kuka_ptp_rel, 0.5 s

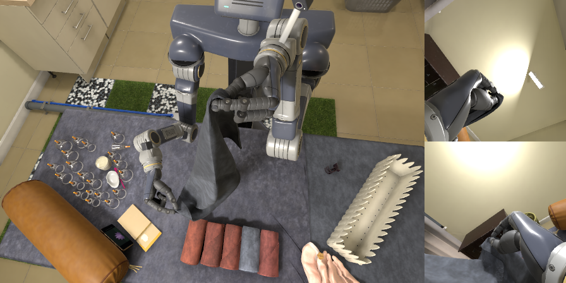R joints 10 35 5 107 41 -70 52, 595 -159 438, 45 86 -23, 89 -45 6, 0, tips 15 41 123, 17 55 124, 7 45 63, -10 43 56, -22 42 51. L joints -14 102 -16 93 7 -96 116, 468 -22 840, 54 -82 18, -84 -54 4, 0, tips 11 -46 123, 21 -47 124, 6 -45 63, -10 -43 56, -22 -42 51. Torso joints 479. Camera 653 18 1135, -38 -13 -92, -16 99 -7

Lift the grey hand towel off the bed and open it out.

R: PTP_REL {A1 -0.16, A2 6.20, A3 -2.73, A4 -4.05, A5 3.15, A6 -9.28, A7 -1.06}
L: PTP_REL {A1 -3.65, A2 1.88, A3 -4.04, A4 -4.73, A5 -6.60, A6 5.96, A7 3.87}
